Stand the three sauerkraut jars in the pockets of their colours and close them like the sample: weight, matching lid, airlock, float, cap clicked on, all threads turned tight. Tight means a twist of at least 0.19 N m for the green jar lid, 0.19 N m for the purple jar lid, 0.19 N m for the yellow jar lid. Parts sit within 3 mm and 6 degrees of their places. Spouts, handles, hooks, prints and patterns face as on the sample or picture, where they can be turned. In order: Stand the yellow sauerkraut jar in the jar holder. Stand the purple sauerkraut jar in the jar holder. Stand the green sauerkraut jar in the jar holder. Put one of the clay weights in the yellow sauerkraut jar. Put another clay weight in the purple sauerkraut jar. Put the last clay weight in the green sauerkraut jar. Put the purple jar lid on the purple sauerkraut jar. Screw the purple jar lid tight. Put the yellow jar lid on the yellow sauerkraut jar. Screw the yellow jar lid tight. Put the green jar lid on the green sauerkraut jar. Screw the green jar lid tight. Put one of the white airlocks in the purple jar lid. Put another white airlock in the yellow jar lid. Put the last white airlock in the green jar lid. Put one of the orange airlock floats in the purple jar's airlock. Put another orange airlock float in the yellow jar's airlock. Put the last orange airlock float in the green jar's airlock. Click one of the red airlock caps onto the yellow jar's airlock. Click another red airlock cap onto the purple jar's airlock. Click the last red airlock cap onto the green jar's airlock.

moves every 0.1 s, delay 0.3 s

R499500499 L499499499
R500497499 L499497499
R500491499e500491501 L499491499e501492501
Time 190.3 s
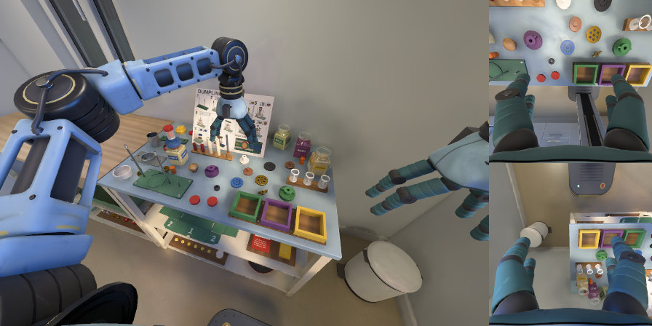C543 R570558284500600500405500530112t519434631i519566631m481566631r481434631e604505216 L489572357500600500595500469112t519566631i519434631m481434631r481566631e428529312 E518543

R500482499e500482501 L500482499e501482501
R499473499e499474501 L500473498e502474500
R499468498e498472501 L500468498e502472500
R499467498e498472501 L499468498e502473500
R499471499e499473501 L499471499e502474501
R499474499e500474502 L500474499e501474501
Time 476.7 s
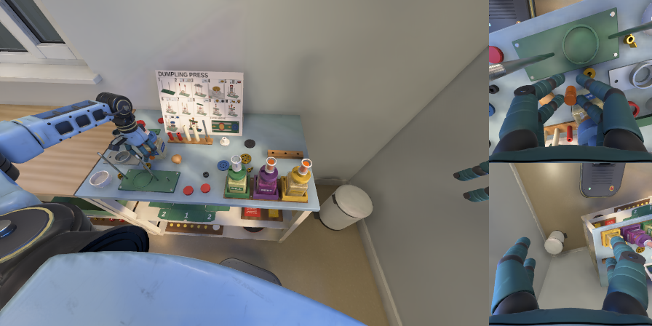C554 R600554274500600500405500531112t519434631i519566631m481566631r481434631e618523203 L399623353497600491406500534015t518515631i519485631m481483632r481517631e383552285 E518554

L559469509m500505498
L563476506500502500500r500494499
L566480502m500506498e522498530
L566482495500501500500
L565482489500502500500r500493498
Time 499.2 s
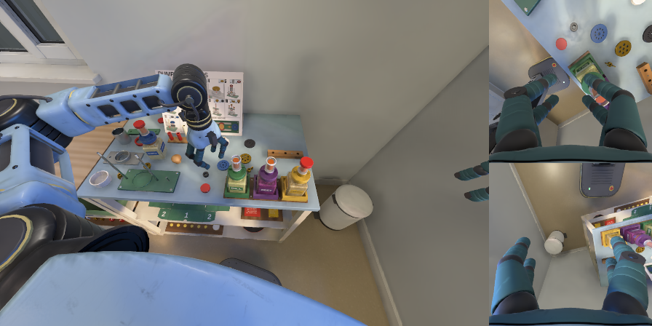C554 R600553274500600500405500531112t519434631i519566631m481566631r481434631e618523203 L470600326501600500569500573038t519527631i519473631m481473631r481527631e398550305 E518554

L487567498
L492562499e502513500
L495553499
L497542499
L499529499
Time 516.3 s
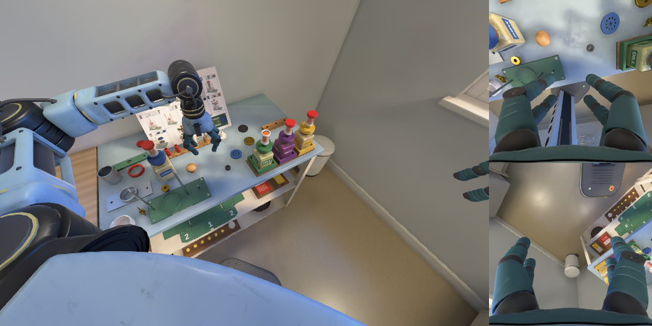C554 R600554274500600500405500531112t519434631i519566631m481566631r481434631e618523204 L464601341500600500597500524043t519530631i519470631m481470631r481529631e397552305 E518554

B478537466
B481531471
B485525477
B489518483
B493511489
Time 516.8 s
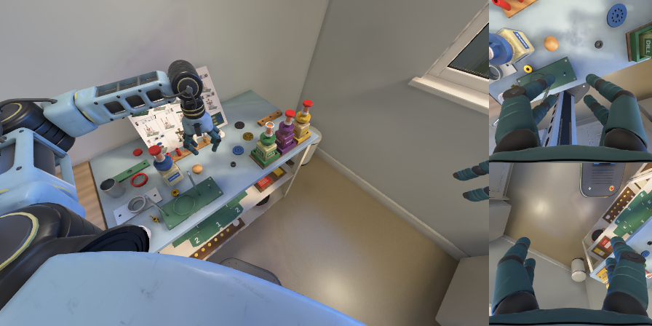C554 R600554274500600500405500531112t519434631i519566631m481566631r481434631e618523204 L464602341500600500597500524043t519530631i519470631m481470631r481529631e398552304 E518554

hold
hold
hold
hold
hold
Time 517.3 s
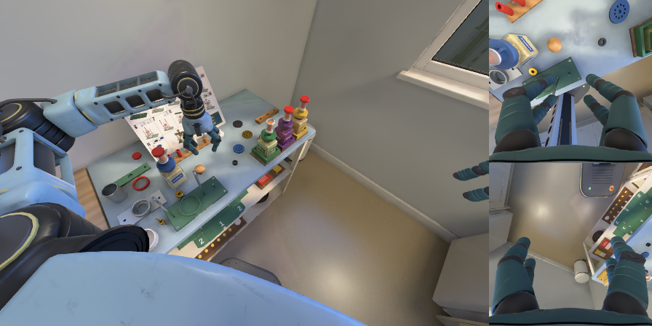C554 R600554274500600500405500531112t519434631i519566631m481566631r481434631e618523204 L464602341500600500597500524043t519530631i519470631m481470631r481529631e398552304 E518554

hold
hold
hold
hold
L494493500502501500500r500501500
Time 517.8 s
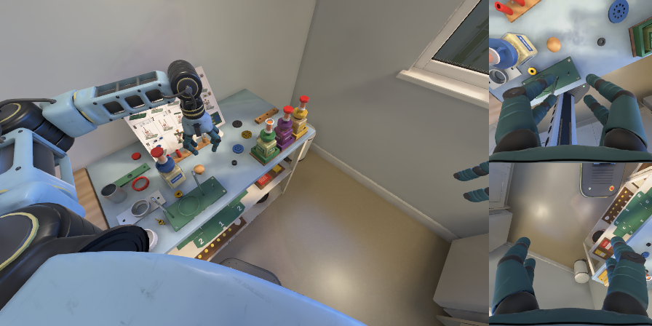C554 R600554274500600500405500531112t519434631i519566631m481566631r481434631e618523203 L464601341500600500597500524043t519530631i519470631m481470631r481529631e397552304 E518554

L486487502503502501500t500501500i500499500m500499500
L471484506506505501500
L457486510508507502500r500501500
L444490514511508502500
L435494516512508502500t500501500i500499500m500499500r500501500
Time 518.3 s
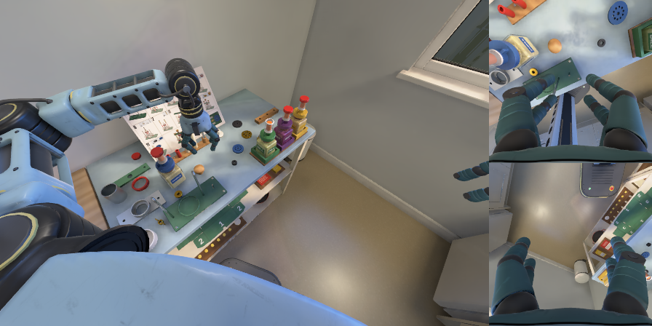C554 R600554274500600500405500531112t519434631i519566631m481566631r481434631e617523203 L461599341500600502597500523044t519530631i519470631m481470631r481530631e394551302 E518554

L431497518513509502500
L429498518513509502500i500499500r500501500
L430498518513509502500
L430498518513509502500t500501500i500499500m500499500r500501500
L430499517513509502500
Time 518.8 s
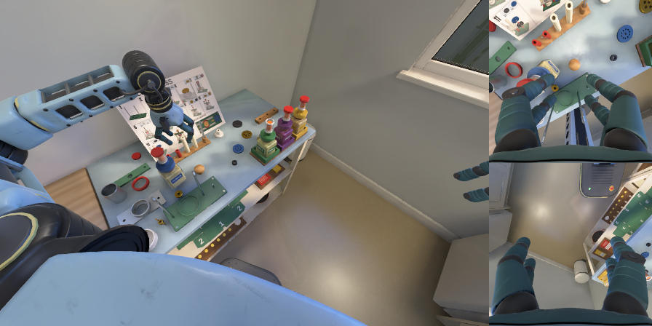C554 R600554274500600500405500531112t519434631i519566631m481566631r481434631e618523203 L438596348499598518599499511046t519531631i519469631m481469631r481531631e382549284 E518554

L430502517513509501500i500499500r500501500e488498460
L430507517514509500500
L431513517514510500500t500501500i500499500m500499500r500501500
L434522516515511499500
L438530516516511499500i500499500m500499500r500501500
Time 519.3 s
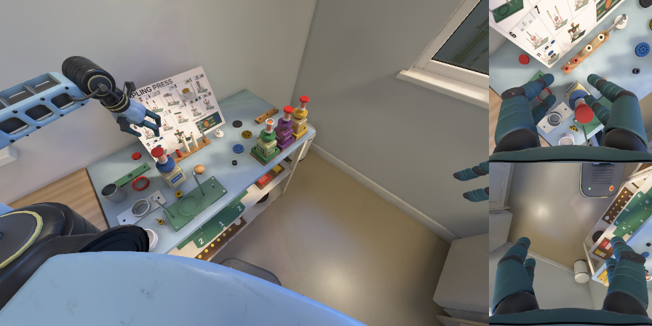C554 R600554274500600500405500531112t519434631i519566631m481566631r481434631e618523204 L412596356501594533600500499047t519532631i519469631m481469631r481531631e377547269 E518554

L444541514516511498500m500499500r500501500
L451550512516510498500t500501500i500499500m500499500
L460558509515510498500r500501500
Re500500499 L469563506514509497500e502518514
L478563503512507498500e504521518
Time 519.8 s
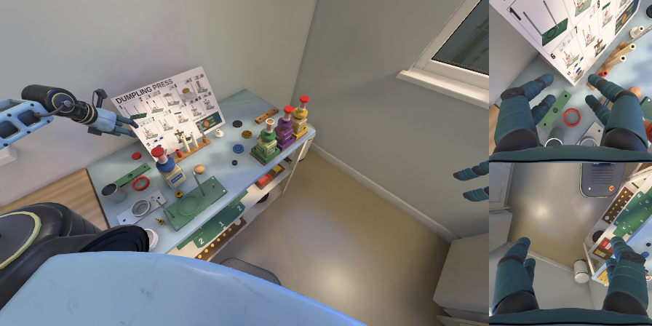C554 R600554274500600500405500531112t519434631i519566631m481566631r481434631e618523204 L383607364511584553598499482049t519533631i519468631m481468631r481532631e375548260 E518554

L486559502510506498500i500499500m500499500r500501500e505523522
L492547501507504499500
L496535500505503500500
L498519500
hold
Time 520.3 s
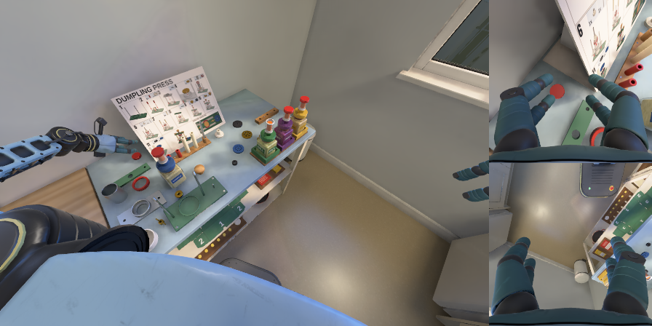C554 R600554274500600500405500531112t519434631i519566631m481566631r481434631e618523204 L373630367520574564596499471050t519533631i519467631m481467631r481533631e376554265 E518554

hold
hold
hold
hold
hold
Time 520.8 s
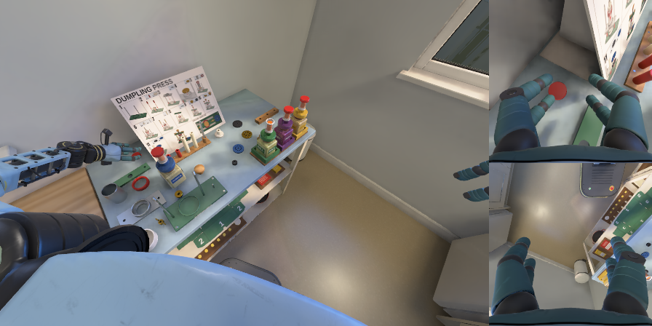C554 R600554274500600500405500531112t519434631i519566631m481566631r481434631e618523204 L371639367522571567595500469050t519533631i519467631m481467631r481533631e377557270 E518554

L501499499
hold
L502499499
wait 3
L498502502498500500500
L495506507496500501500
L492511513493500502500
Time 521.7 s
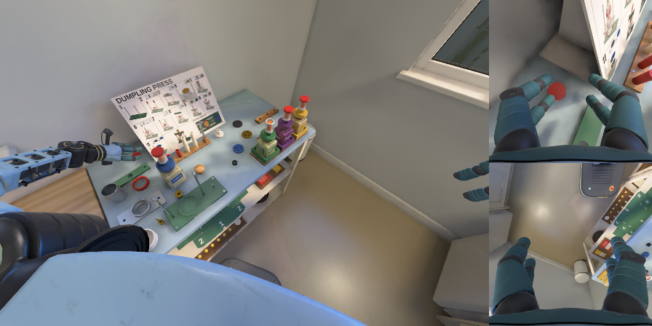C554 R600554274500600500405500531112t519434631i519566631m481566631r481434631e618523204 L372639367522571567595500469050t519533631i519467631m481467631r481533631e377557270 E518554

L490515517491500504500
L491518518491501504500
L493520517491501503500
L495520512494500502500
L497518507496500501500
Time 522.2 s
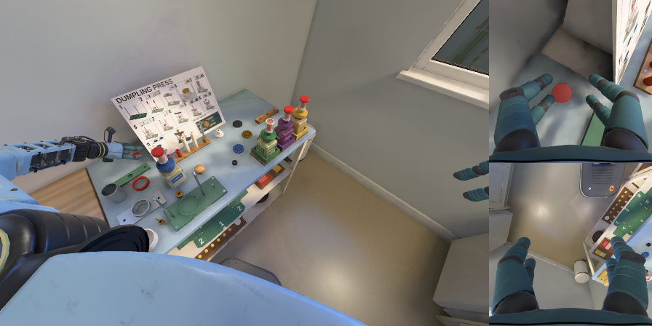C554 R600554274500600500405500531112t519434631i519566631m481566631r481434631e618523204 L369643371520577561595500468050t519533631i519467631m481467631r481533631e380554280 E518554

L498512502
hold
L500501499
hold
hold
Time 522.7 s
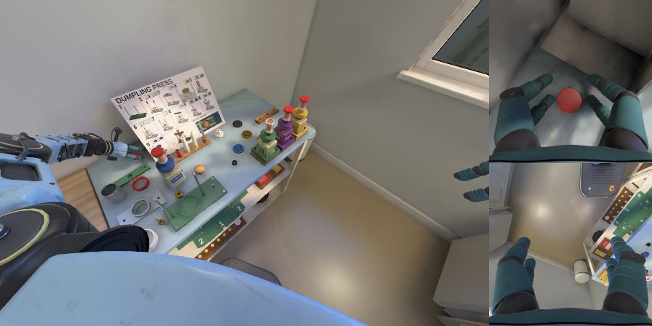C554 R600554274500600500405500531112t519434631i519566631m481566631r481434631e618523203 L367650376519581555595499468050t519533631i519467631m481467631r481533631e388560293 E518554

L500499499t500495500i500505500m500505500r500495500
L500498499
Lt500495500i500505500r500495500
Lt500495500i500505500m500505500r500495500
Li500504500m500505500r500496500
Lt500497499i500506499m500506499r500494499
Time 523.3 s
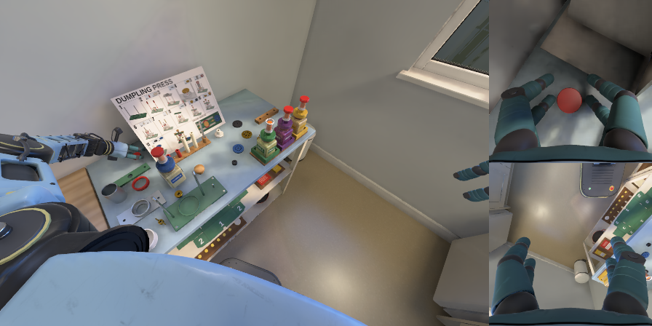C554 R600554274500600500405500531112t519434631i519566631m481566631r481434631e618523204 L367650376519582555595500468044t519530631i519470631m481469631r481531631e388560293 E518554

Lt500494498i500511497m500511497r500488497
Lt500490497i500516495m500517495r500482494
Lm500517496r500482495
Lt500505502i500492503m500501501r500499501
Li500488504m500502501
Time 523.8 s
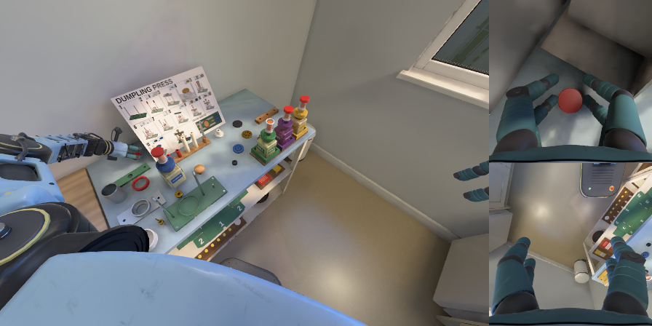C554 R600554274500600500405500531112t519434631i519566631m481566631r481434631e618523203 L367650376519581555595499468030t519523630i519478630m481473631r481526631e388560293 E518554

hold
L500499499
Lm500504499r500497499
L500499499
Lm500504499r500496499
